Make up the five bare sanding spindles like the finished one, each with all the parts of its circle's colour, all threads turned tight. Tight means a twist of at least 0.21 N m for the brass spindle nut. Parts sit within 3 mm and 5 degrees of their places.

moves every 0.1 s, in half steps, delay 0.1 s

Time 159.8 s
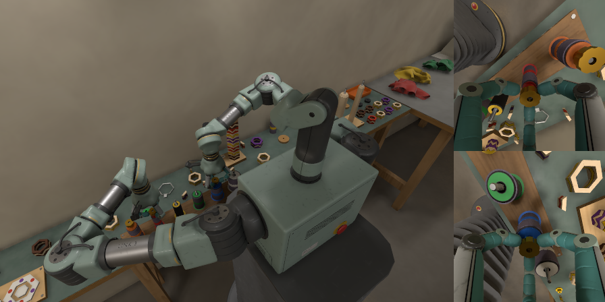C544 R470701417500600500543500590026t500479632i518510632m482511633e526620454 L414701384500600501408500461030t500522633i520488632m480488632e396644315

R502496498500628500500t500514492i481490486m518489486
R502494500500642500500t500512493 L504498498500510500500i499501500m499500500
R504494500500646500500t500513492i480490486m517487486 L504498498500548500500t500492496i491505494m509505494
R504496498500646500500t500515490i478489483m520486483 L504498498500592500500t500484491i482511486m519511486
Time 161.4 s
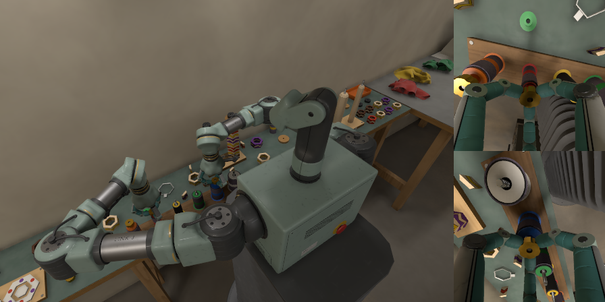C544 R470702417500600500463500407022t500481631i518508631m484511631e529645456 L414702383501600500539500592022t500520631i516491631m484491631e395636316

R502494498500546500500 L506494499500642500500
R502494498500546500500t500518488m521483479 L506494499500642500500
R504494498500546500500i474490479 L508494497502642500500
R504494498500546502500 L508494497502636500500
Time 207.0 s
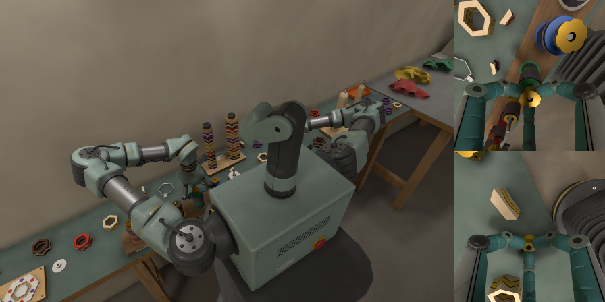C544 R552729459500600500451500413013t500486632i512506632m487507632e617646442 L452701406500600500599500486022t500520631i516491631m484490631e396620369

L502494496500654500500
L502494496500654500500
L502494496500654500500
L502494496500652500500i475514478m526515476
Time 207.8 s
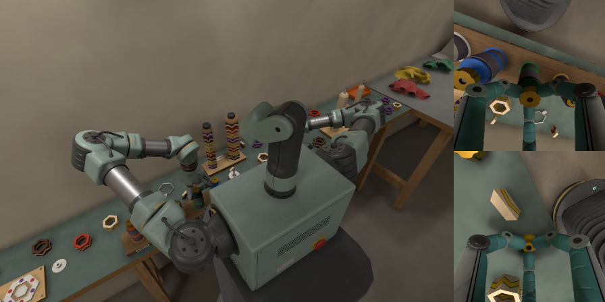C544 R552729459500600500451500413013t500486632i512506632m487507632e617646442 L452702406500600500478500402022t500520631i516490631m484490632e401609371

Lt500481487i475514478m526514476
hold
Lt500485490i480512484m522511483
Lt500495497i492505496m509505496
Lt500501500i500500501m500500501
L500496496t500502500i501499500m499500500
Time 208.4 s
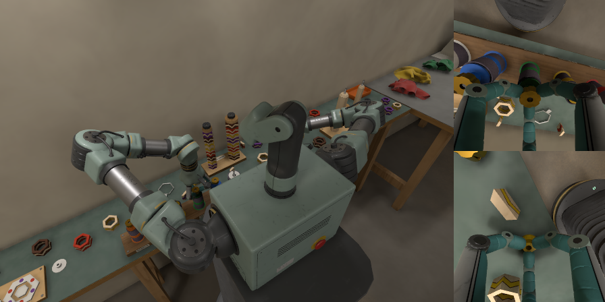C544 R552729459500600500451500413013t500486632i512506632m487507632e617646442 L452701406500600500474500403023t500520632i516490632m483490632e401609371

Lt500503499i502499499m498499499
Lt500504499i503498498m498499498
Lt500505500i506497499m496497499
Lt500503501i505498501m496497500
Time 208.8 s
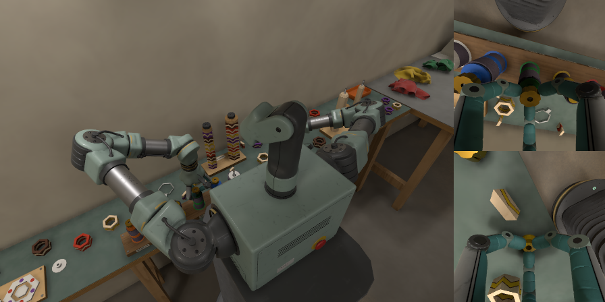C544 R552729459500600500451500413013t500486632i512506632m487507632e617646442 L452701406500600500474500403030t500524631i518489632m480489633e401609371

hold
hold
L500498496500492500500
L500498496500452500500
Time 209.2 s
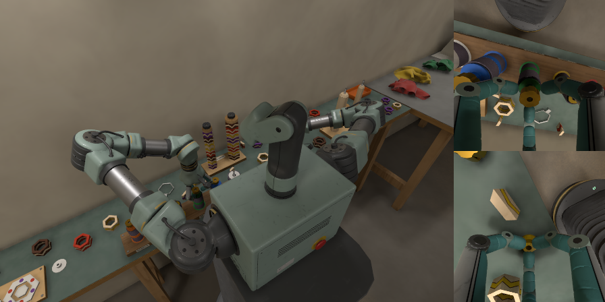C544 R552729459500600500451500413013t500486632i512506632m487507632e617646442 L452701406500600500474500403038t500527632i523487633m476486632e401609371

L500498496500406500500
L500498498500372500500
L500498498500360500500
L500498498500356500500
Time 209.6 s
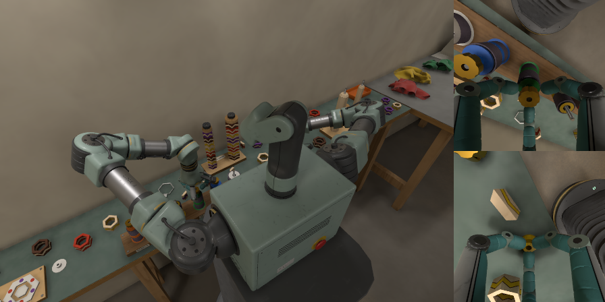C544 R552729459500600500451500413013t500486632i512506632m487507632e617646442 L452701406500600500516500401038t500527632i523487633m476486632e400611370

L500498498502354500500
L500498496502354502500
L500498496500354502500
L500498496500354500500
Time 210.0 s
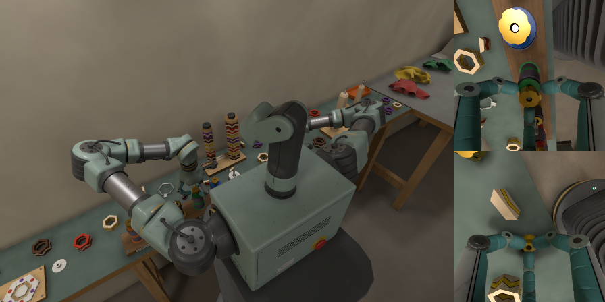C544 R552729459500600500451500413013t500486632i512506632m487507632e617646442 L452701406500600500585500447038t500527632i523487633m476486632e397617369

L500498498500354500500
L500498498500354500500
L500498498500354500500
L500498496500354500500
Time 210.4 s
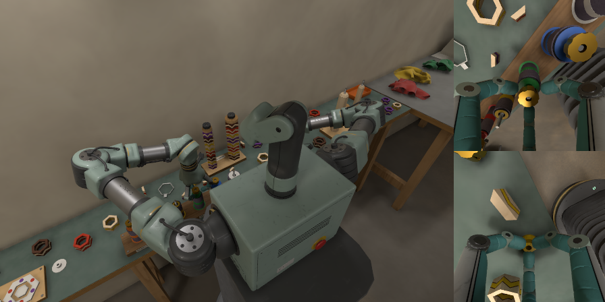C544 R552729459500600500451500413013t500486632i512506632m487507632e617646442 L452701406500600500596500529038t500527632i523487633m476486632e396623368

L500498496500354502500e493550495
L500498496500356502500
L500500498500356502500
L500498498500354500500
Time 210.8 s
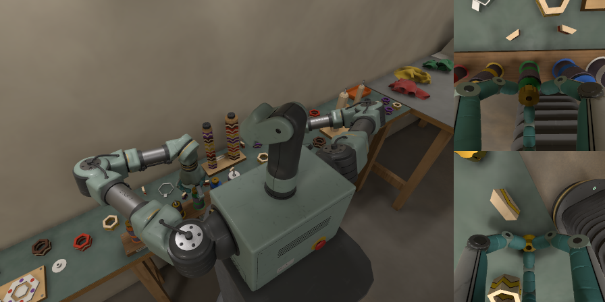C544 R552729459500600500451500413013t500486632i512506632m487507632e617647442 L452701406500600500541500591038t500527632i523487633m476486632e395631367

L500498498500362500500t500494500i496502500m503502500
L500498496500402500500i496503500m504503500
Lt500495500i496503500m504503500
Lt500497500i495503500m504503500
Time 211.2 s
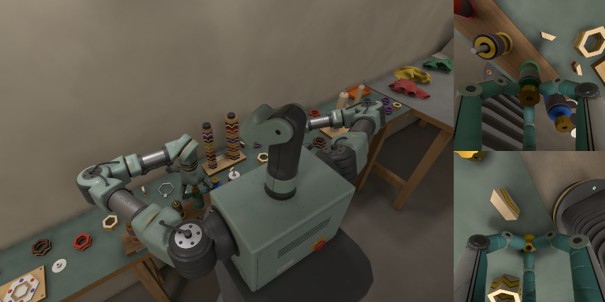C544 R552729459500600500451500413013t500486632i512506632m487507632e617647442 L452701406500600499465501594032t500523633i520488633m478487633e394638366

Lt500502500i499500500m504502500
Lm504502500
Ri493497496m508496495 L500498498502508500500t500500499i498501499m501500500
L500498498502546500500t500491495i487507492m511506493
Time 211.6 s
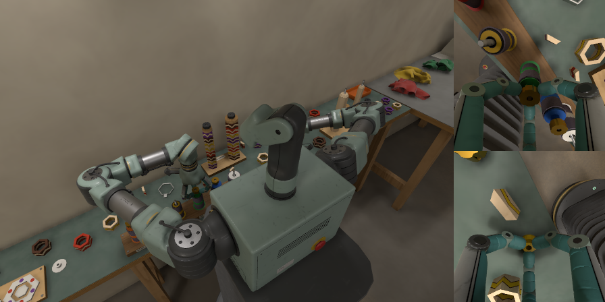C544 R552729459500600500451500413013t500486632i512506632m487507632e617647442 L452701406500600499458501591028t500523633i519489633m482490633e394639366

L500498498500590500500t500484491i479512484m519510485
L500496498500622500500t500487493i481511486m517509487
L500496498500636500500t500486492i481512484m519510485
L500496498500640500500
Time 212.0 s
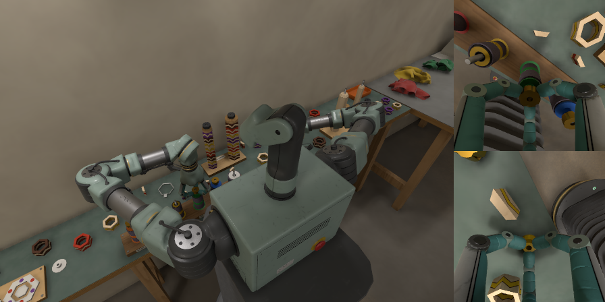C544 R552729459500600500451500413013t500486631i512507632m487507632e617647442 L452701406500600499498500600023t500520631i516490632m484491631e394635367

L500496498500640500500t500486491i480513483m520510484
L502494498500640498500t500484489i477515480m522511481
L502494498500640498500t500482488i475516478m524513479
L502494498500640498500t500481487i474517476m525513477
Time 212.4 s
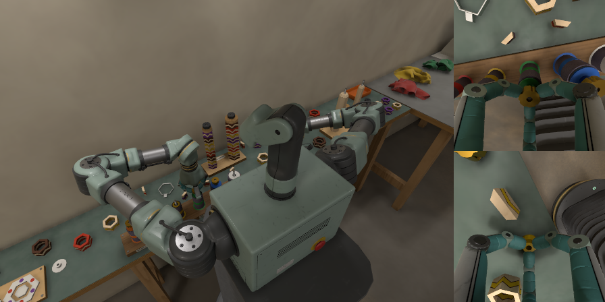C544 R552729459500600500451500413013t500486631i512507632m487507632e617647442 L452702406500600500571501570023t500520631i516489632m484491631e395628368

L502494498502640500500i475517476
L502494498502640500500t500482487
L502494498500640500500t500483488i477516478m524512479
L502494498500640500500i476517478m525513479
